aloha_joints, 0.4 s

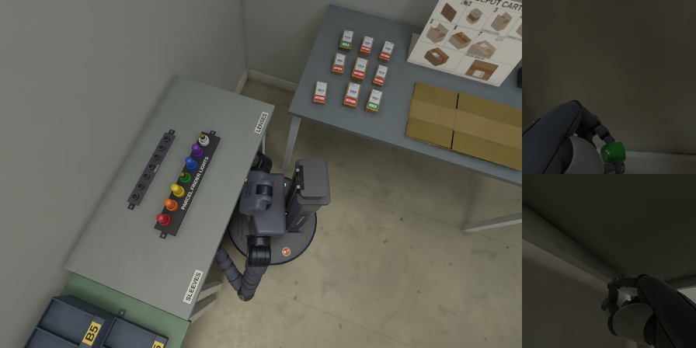R joints 55 -13 -44 116 -97 -93 40, 448 -137 692, 72 -68 -11, -26 -41 88, 0, tips 33 78 95, 29 110 122, 5 41 64, -10 37 59, -22 38 54. L joints 11 34 -38 134 7 -55 71, 458 40 268, 29 -62 -73, -95 -6 -32, 12, tips 16 -27 124, 15 -63 126, 7 -45 63, -11 -43 56, -22 -42 51. Torso joints 21. Base. Camera 64 283 1777, 0 -34 -94, -100 -1 0
[0.186, 0.591, -0.660, 2.341, 0.118, -0.961, 1.239, 0.12, 0.016, -0.027, 0.124, 0.015, -0.063, 0.126, 0.007, -0.045, 0.063, -0.011, -0.043, 0.056, -0.022, -0.042, 0.051, 0.965, -0.229, -0.764, 2.033, -1.697, -1.631, 0.696, 0.00, 0.033, 0.078, 0.095, 0.029, 0.110, 0.122, 0.005, 0.041, 0.064, -0.010, 0.037, 0.059, -0.022, 0.038, 0.054, 0.021, 0.000, 0.000, 0.000]

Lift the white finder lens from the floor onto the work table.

[0.186, 0.591, -0.660, 2.341, 0.118, -0.960, 1.240, 0.00, 0.017, -0.039, 0.122, 0.017, -0.052, 0.122, 0.007, -0.045, 0.063, -0.010, -0.043, 0.056, -0.021, -0.041, 0.051, 0.965, -0.229, -0.765, 2.033, -1.697, -1.631, 0.696, 0.00, 0.032, 0.078, 0.095, 0.029, 0.109, 0.122, 0.005, 0.041, 0.064, -0.010, 0.038, 0.059, -0.021, 0.037, 0.055, 0.021, 0.000, 0.000, 0.045]
